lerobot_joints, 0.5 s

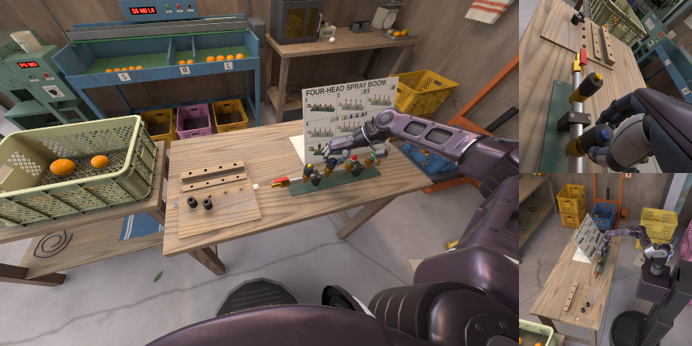R joints 91 70 -107 81 128 -54 -68, 489 -336 106, 0 -1 -100, 46 89 -1, 22, tips 12 21 104, 20 56 105, 5 56 105, -9 35 47, -18 35 43. Torso joints 663. Base. Head -9 52. Camera 125 -14 569, 61 -10 -79, -16 -99 0
{"j1.pos": 90.7, "j2.pos": 69.6, "j3.pos": -107.4, "j4.pos": 80.6, "j5.pos": 127.7, "j6.pos": -54.5, "j7.pos": -67.8, "grip.pos": 28, "thumb_x.pos": 11.9, "thumb_y.pos": 20.8, "thumb_z.pos": 104.2, "index_x.pos": 20.4, "index_y.pos": 55.8, "index_z.pos": 105.5, "middle_x.pos": 4.6, "middle_y.pos": 55.6, "middle_z.pos": 105.0, "ring_x.pos": -8.7, "ring_y.pos": 34.9, "ring_z.pos": 47.0, "little_x.pos": -18.2, "little_y.pos": 34.8, "little_z.pos": 42.7, "t1.pos": 662.8, "forward.pos": 0.0, "left.pos": 0.0, "turn_left.pos": 0.0, "pan.pos": -9.2, "tilt.pos": 52.1}

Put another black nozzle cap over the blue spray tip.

{"j1.pos": 98.1, "j2.pos": 77.0, "j3.pos": -115.9, "j4.pos": 103.7, "j5.pos": 75.7, "j6.pos": -36.9, "j7.pos": 18.5, "grip.pos": 9, "thumb_x.pos": 15.8, "thumb_y.pos": 42.1, "thumb_z.pos": 98.2, "index_x.pos": 18.5, "index_y.pos": 42.0, "index_z.pos": 101.5, "middle_x.pos": 5.1, "middle_y.pos": 46.7, "middle_z.pos": 101.0, "ring_x.pos": -8.9, "ring_y.pos": 35.1, "ring_z.pos": 46.8, "little_x.pos": -17.8, "little_y.pos": 34.8, "little_z.pos": 42.6, "t1.pos": 662.5, "forward.pos": 0.0, "left.pos": -0.1, "turn_left.pos": 0.0, "pan.pos": -9.2, "tilt.pos": 52.1}
